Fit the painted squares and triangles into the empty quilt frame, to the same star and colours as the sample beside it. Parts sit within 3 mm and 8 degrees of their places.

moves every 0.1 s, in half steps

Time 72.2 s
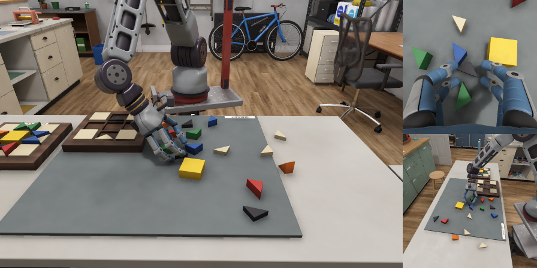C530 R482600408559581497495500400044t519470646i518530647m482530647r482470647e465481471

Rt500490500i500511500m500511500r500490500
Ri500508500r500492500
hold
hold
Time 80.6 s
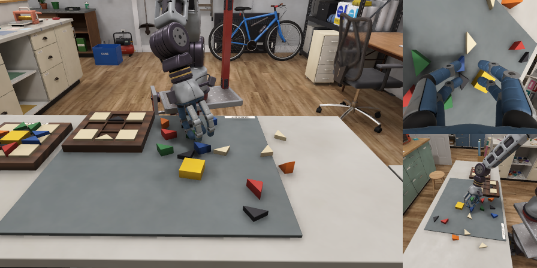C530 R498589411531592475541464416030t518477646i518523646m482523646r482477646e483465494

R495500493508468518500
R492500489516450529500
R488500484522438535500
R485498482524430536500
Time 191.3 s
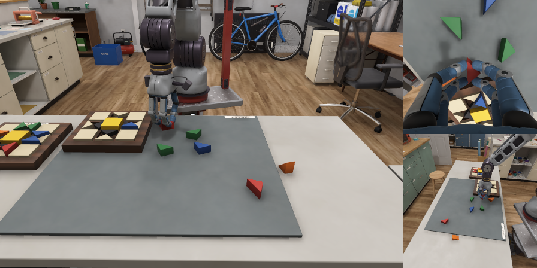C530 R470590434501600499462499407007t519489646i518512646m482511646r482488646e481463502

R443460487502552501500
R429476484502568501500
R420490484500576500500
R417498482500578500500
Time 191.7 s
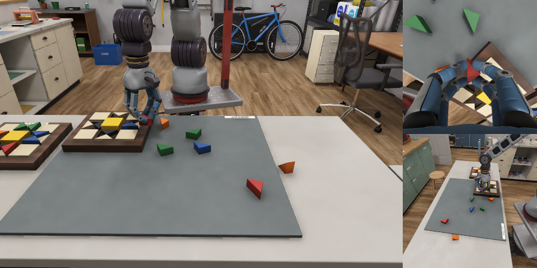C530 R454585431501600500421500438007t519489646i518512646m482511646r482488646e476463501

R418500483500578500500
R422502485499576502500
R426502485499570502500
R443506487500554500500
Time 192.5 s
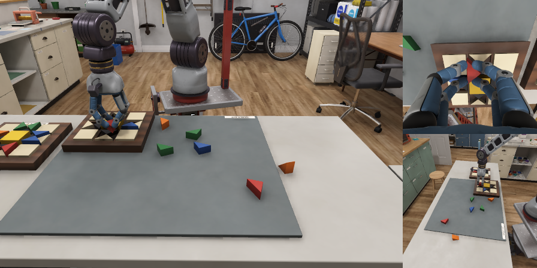C530 R433587426500600500400500502007t519489646i518512646m482511646r482488646e466467494

hold
hold
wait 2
R499512502500496500500
R499524502
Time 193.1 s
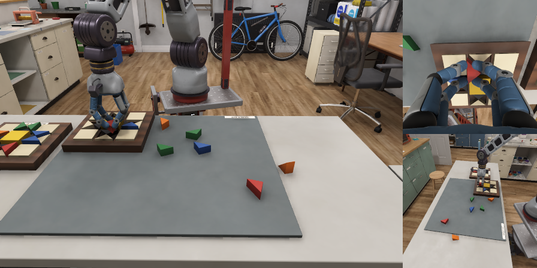C530 R433588426500600499400500501007t519489646i518512646m482511646r482488646e466468494

R497526501501496498500
R498520499
R496512498
R496506500
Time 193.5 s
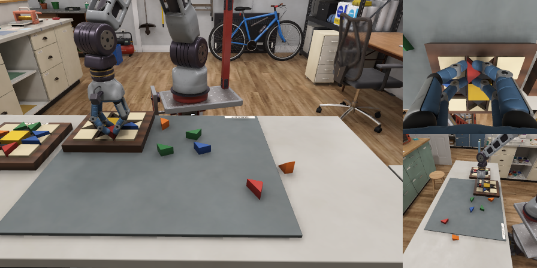C530 R433593426501600500400501499007t519489646i518512646m482511646r482488646e464469491

R497508501
R500510500
R500508500
R500506500t500506497i500491496m500491496r500509496
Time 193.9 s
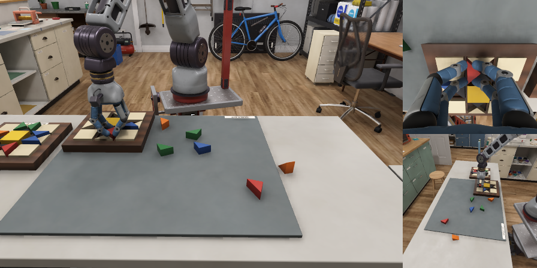C530 R432595426501600500400501500007t519489646i518512646m482511646r482488646e463470490

Rt500502499i500497499m500497499r500503499
Rt500499500i500501500m500501500r500499500
R500498500
Rt500499500i500501500m500501500
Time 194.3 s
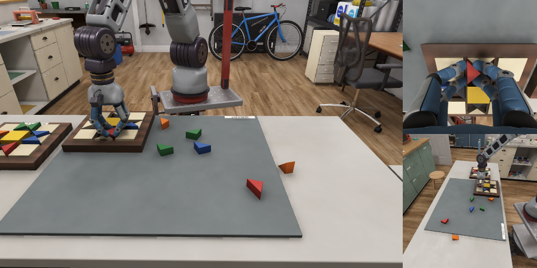C530 R433595426501600500400501500010t519488646i518514646m482512647r482487646e463470490

Rt500499500r500499500
Rt500497500i500503500m500503500r500497500
Rt500496500i500505500m500504500r500496500
Ri500504500
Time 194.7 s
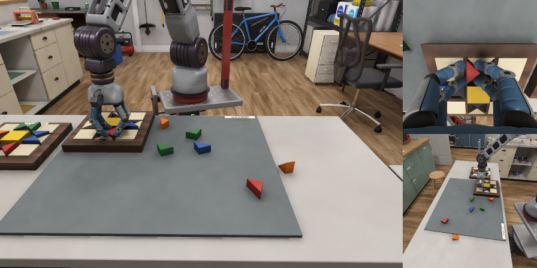C530 R433595426501600500400501500017t519484646i518517646m482515647r482484646e463470490

Rt500498500i500502500m500503500
Rt500499500
hold
Rm500501500
hold
Rt500499500
R500498500r500499500
R500492500
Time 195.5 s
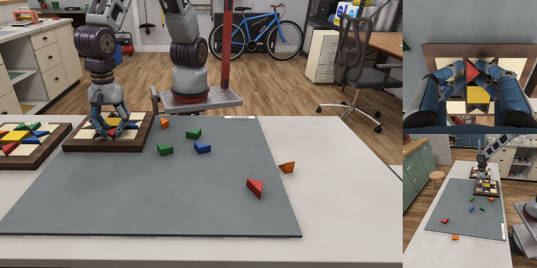C530 R433595426501600500400501500020t519482646i518518646m482518647r482482646e463470490

R504482497
R516474491500498500500
R536472481500496500500
R566480463500492500500
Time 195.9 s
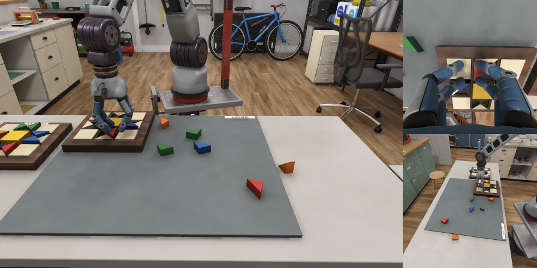C530 R438589423500600500400500497020t519482646i518518646m482518647r482482646e466468492

R593490446500486500500
R609498434500484500500
R614500433500484500500
R617502432498484499500
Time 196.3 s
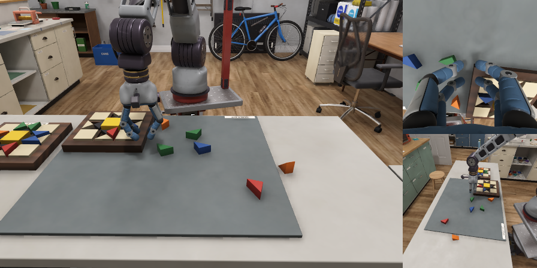C530 R462589410500600500401500486020t519482646i518518646m482518647r482482646e475470486

R617500432498484499500
R616500434500484500500
R616502434501484498500
R617502432499482497500
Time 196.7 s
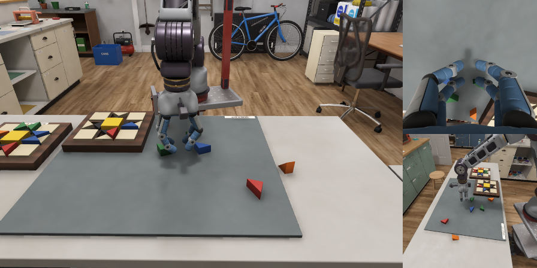C530 R488589395500600500404500473020t519482646i518518646m482518647r482482646e485475476

R615500431498482499500
R617500432498484499500
R616500434498484499500
R611502435500484500500
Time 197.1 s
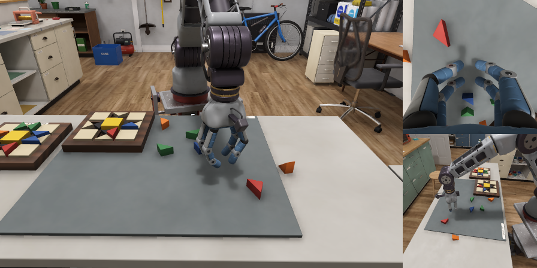C530 R514588381500600500408500461020t519482646i518518646m482518647r482482646e497483466

R602504439501486498500
R580508453499490497500
R554508468498492499500
R530508482
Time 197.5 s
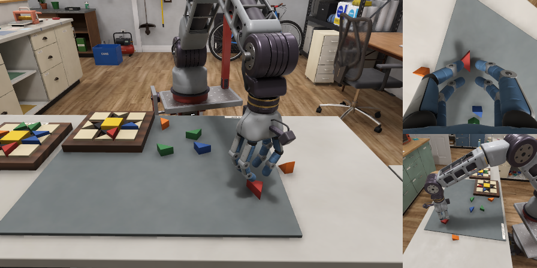C530 R530590372500600500411500454020t519482646i518518646m482518647r482482646e506493458

R514508492
hold
hold
hold
hold
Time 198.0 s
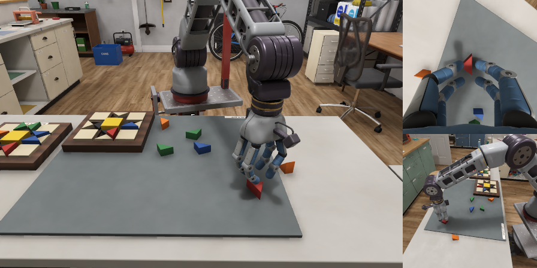C530 R530591371501600500411500454020t519482646i518518646m482518647r482482646e507495457

hold
R500518500
R500534500
R500538500
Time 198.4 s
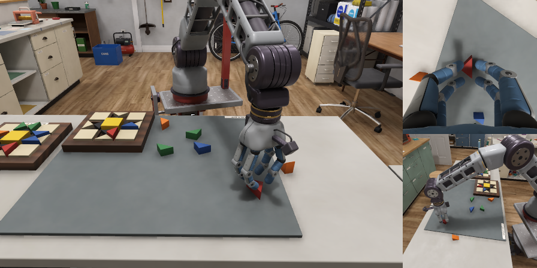C530 R530595371501600500411500454020t519482646i518518646m482518647r482482646e507496456

R499530502
R499524502
R500514500
hold
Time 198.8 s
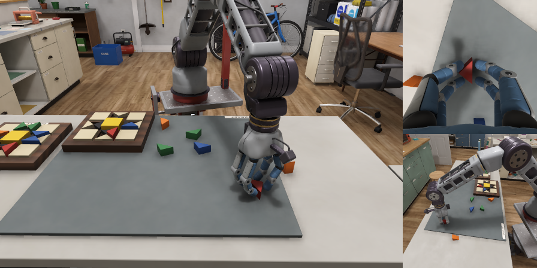C530 R530600371501600500411500454020t519482646i518518646m482518647r482482646e507498454

hold
Rt500501500i500499500m500498500r500501500
Rt500505500i500495500m500495500r500505500
Rm500495500
Rt500505500i500495500m500494500r500505500
Rt500505500i500495500m500494500r500505500
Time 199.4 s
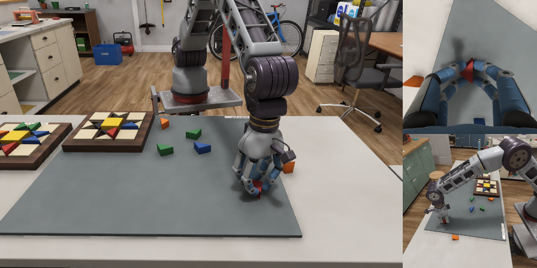C530 R530600371501600500411500454011t519487646i518514647m482513647r482486646e507498454

Rt500505500i500495500m500494500r500505500
Rt500501499i500497499m500497498r500502499
Rt499504498i500492497m500492496r500507497
Rt499508496i500488494m500487493r500512494
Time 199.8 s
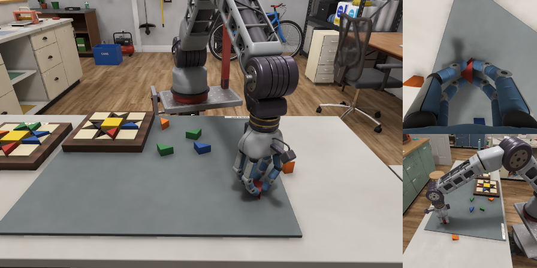C530 R530600371501600500411500454008t519488647i518512647m482511647r482487647e507498454

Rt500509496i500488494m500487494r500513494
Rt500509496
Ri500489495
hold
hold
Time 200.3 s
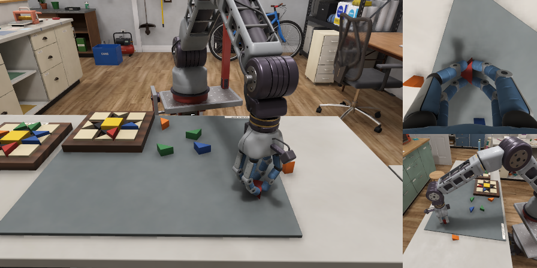C530 R530600371501600500411500454006t519489646i518511646m482510646r482488646e507498454

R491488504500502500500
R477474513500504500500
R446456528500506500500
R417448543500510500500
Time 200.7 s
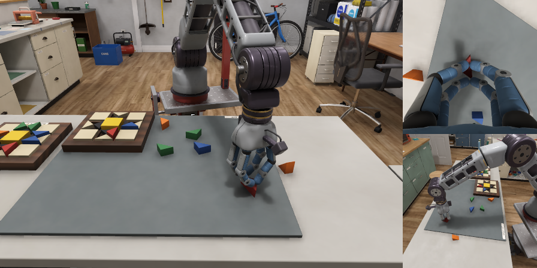C530 R525594374500600500410500457000t519493644i518506644m482505644r482493644e504492458

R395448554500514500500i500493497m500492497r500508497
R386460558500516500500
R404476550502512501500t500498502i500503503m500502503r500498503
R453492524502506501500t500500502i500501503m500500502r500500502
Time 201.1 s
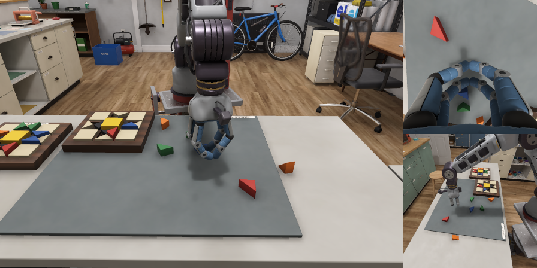C530 R502585386501600499406500466000t519493645i518506644m482506645r482493645e492480470

Rt500501502m500498502r500501502
R501500498t500503501i500497501r500504501
R500500500500500500500t500501499i500498499m500498499r500502499
R505500498500498500500t500499499i500500499m500500498r500500498
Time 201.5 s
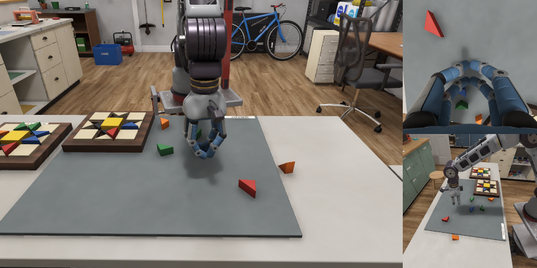C530 R501586386501600500406500467000t519493647i518507647m482506648r482493648e492480470

R514500492500496500500t500494500i500506500m500506499r500495499
R535500478500488500500t500491500i500510500m500511500r500491500
R560502465500478500500t500491500i500510500m500511500r500491500
R579504456500470500500
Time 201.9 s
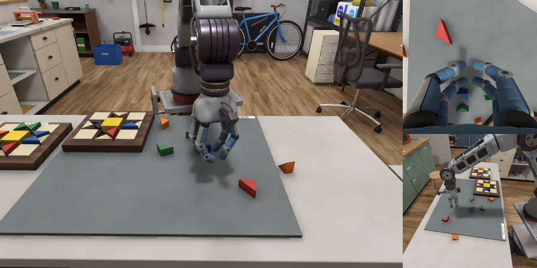C530 R508586382501600500409500458014t519484646i518514646m482515646r482485646e495483467

R586508451500468500500
R577514455500472500500
R558520465500478500500
R534520480498486499500
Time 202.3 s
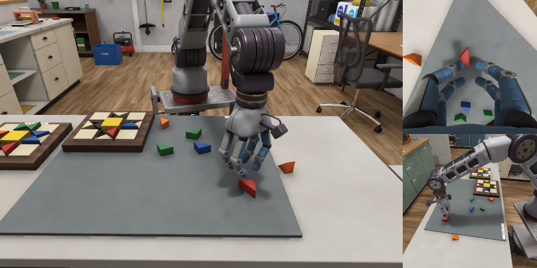C530 R524588373500600500420500440020t519482646i518518646m482518646r482482646e504492459

R516518491
R504508497
R500504500500500500500
hold
